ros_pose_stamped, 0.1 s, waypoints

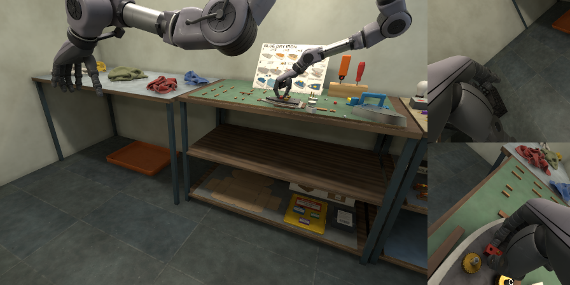R 283 -412 833, 0 0 -100, 99 12 0, 9, tips 15 34 124, 21 59 126, 5 59 125, -12 43 56, -28 40 51. L 593 425 985, 0 0 -100, -100 0 0, 96, tips 15 12 123, 26 -105 124, 5 -106 125, -16 -106 122, -40 -102 103. Base. Camera -62 798 1141, 48 -77 -43, -85 -53 1
right_pose: {position: {x: 0.2827, y: -0.4120, z: 0.8330}, orientation: {x: -0.663, y: -0.749, z: 0.000, w: 0.003}}
right_gripper: {position: 0.0093}
right_thumb: {thumb_x: 0.0153, thumb_y: 0.0344, thumb_z: 0.1238}
right_index: {index_x: 0.0215, index_y: 0.0588, index_z: 0.1255}
right_middle: {middle_x: 0.0050, middle_y: 0.0587, middle_z: 0.1255}
right_ring: {ring_x: -0.0118, ring_y: 0.0431, ring_z: 0.0557}
right_little: {little_x: -0.0278, little_y: 0.0404, little_z: 0.0506}
left_pose: {position: {x: 0.5926, y: 0.4248, z: 0.9847}, orientation: {x: -0.707, y: 0.707, z: 0.000, w: 0.000}}
left_gripper: {position: 0.0960}
left_thumb: {thumb_x: 0.0150, thumb_y: 0.0120, thumb_z: 0.1231}
left_index: {index_x: 0.0259, index_y: -0.1054, index_z: 0.1244}
left_middle: {middle_x: 0.0050, middle_y: -0.1062, middle_z: 0.1253}
left_ring: {ring_x: -0.0161, ring_y: -0.1063, ring_z: 0.1217}
left_little: {little_x: -0.0397, little_y: -0.1020, little_z: 0.1032}
base: {forward: 0.0000, left: 0.0000, turn_left: 0.000}

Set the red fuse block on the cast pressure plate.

right_pose: {position: {x: 0.2813, y: -0.4129, z: 0.8324}, orientation: {x: -0.661, y: -0.750, z: -0.002, w: 0.001}}
right_gripper: {position: 0.0000}
right_thumb: {thumb_x: 0.0154, thumb_y: 0.0354, thumb_z: 0.1233}
right_index: {index_x: 0.0215, index_y: 0.0584, index_z: 0.1250}
right_middle: {middle_x: 0.0050, middle_y: 0.0576, middle_z: 0.1243}
right_ring: {ring_x: -0.0116, ring_y: 0.0432, ring_z: 0.0557}
right_little: {little_x: -0.0276, little_y: 0.0405, little_z: 0.0505}
left_pose: {position: {x: 0.5922, y: 0.4250, z: 0.9842}, orientation: {x: -0.707, y: 0.707, z: 0.000, w: 0.000}}
base: {forward: 0.0002, left: 0.0000, turn_left: 0.000}
